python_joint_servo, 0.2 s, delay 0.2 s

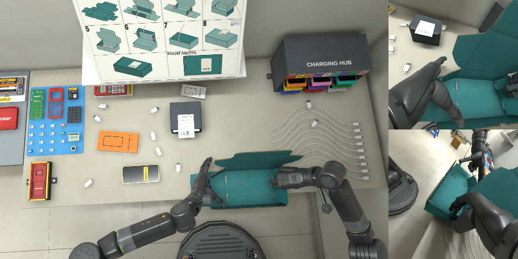R joints 43 41 -29 98 84 -92 -53, 445 -203 866, 0 -2 -100, 2 100 -2, 19, tips 15 30 124, 23 64 125, 6 64 125, -10 40 62, -21 39 55. L joints 69 46 -85 119 38 -48 120, 457 28 881, -1 -76 -65, -94 -20 26, 96, tips 6 28 114, 26 -143 98, 4 -150 106, -9 -33 67, -20 -34 63. Torso joints 266. Base. Camera 421 124 1984, 22 -1 -98, -6 -100 0
right.servo_j([0.744, 0.710, -0.506, 1.717, 1.471, -1.608, -0.917])
right.gripper.move(0.019)
right.move_thumb(0.015, 0.030, 0.124)
right.move_index(0.023, 0.064, 0.125)
right.move_middle(0.006, 0.064, 0.125)
right.move_ring(-0.010, 0.040, 0.062)
right.move_little(-0.021, 0.039, 0.055)
left.servo_j([1.201, 0.811, -1.477, 2.083, 0.658, -0.844, 2.094])
left.gripper.move(0.096)
left.move_thumb(0.006, 0.028, 0.114)
left.move_index(0.026, -0.143, 0.098)
left.move_middle(0.004, -0.150, 0.106)
left.move_ring(-0.009, -0.033, 0.067)
left.move_little(-0.020, -0.034, 0.063)
torso.move(0.266)
base.move(0.000, 0.000, 0.000)

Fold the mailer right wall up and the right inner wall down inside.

right.move_thumb(0.014, 0.030, 0.124)
right.move_index(0.024, 0.064, 0.125)
right.move_ring(-0.010, 0.041, 0.063)
right.move_little(-0.021, 0.040, 0.056)
left.servo_j([1.234, 0.806, -1.502, 2.056, 0.788, -0.767, 1.981])
left.move_thumb(0.005, 0.030, 0.114)
left.move_index(0.027, -0.143, 0.098)
left.move_ring(-0.010, -0.033, 0.067)
left.move_little(-0.018, -0.034, 0.063)
